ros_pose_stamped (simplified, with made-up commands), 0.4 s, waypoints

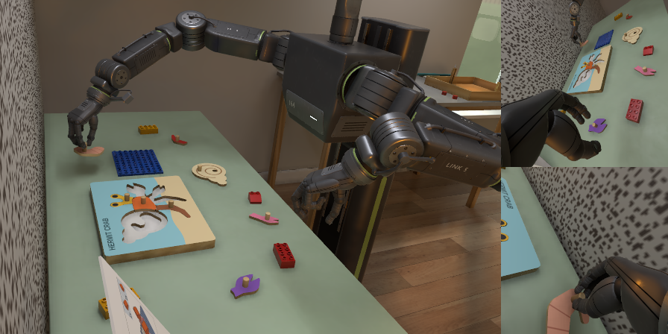R 656 -207 96, 1 0 -100, 88 47 1, 6, tips 13 29 105, 20 47 105, 5 48 105, -8 34 53, -18 33 48. L 299 373 182, 0 0 -100, -72 70 0, 35, tips 13 -16 105, 20 -63 105, 5 -63 105, -8 -34 55, -18 -33 49. Base. Camera 720 911 573, -41 -81 -42, -91 40 12
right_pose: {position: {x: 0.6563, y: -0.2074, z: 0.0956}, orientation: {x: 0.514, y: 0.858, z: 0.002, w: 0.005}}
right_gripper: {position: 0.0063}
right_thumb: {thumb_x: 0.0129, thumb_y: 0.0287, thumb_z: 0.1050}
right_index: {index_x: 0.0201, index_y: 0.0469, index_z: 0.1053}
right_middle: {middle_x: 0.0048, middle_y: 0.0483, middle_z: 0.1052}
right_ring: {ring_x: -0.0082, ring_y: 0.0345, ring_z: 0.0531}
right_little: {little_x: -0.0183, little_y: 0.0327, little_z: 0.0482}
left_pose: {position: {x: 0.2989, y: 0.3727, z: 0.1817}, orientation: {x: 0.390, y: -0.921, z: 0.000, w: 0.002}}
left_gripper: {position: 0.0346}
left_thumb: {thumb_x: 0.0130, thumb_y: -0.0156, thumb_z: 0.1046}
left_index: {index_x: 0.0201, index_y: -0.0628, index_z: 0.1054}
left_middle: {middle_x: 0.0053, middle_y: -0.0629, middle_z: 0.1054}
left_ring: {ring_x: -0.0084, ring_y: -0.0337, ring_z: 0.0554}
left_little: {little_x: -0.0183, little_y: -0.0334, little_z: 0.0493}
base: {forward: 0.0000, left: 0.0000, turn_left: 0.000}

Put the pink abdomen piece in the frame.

right_pose: {position: {x: 0.6002, y: -0.0537, z: 0.1002}, orientation: {x: 0.305, y: 0.952, z: 0.006, w: 0.001}}
right_gripper: {position: 0.0000}
right_thumb: {thumb_x: 0.0125, thumb_y: 0.0312, thumb_z: 0.1038}
right_index: {index_x: 0.0197, index_y: 0.0454, index_z: 0.1048}
right_middle: {middle_x: 0.0047, middle_y: 0.0470, middle_z: 0.1046}
right_ring: {ring_x: -0.0082, ring_y: 0.0345, ring_z: 0.0530}
right_little: {little_x: -0.0181, little_y: 0.0327, little_z: 0.0481}
left_pose: {position: {x: 0.2990, y: 0.3731, z: 0.1814}, orientation: {x: 0.390, y: -0.921, z: 0.000, w: 0.001}}
left_gripper: {position: 0.0344}
left_thumb: {thumb_x: 0.0131, thumb_y: -0.0155, thumb_z: 0.1046}
left_index: {index_x: 0.0201, index_y: -0.0626, index_z: 0.1054}
left_middle: {middle_x: 0.0053, middle_y: -0.0621, middle_z: 0.1054}
left_ring: {ring_x: -0.0084, ring_y: -0.0337, ring_z: 0.0556}
left_little: {little_x: -0.0181, little_y: -0.0334, little_z: 0.0494}
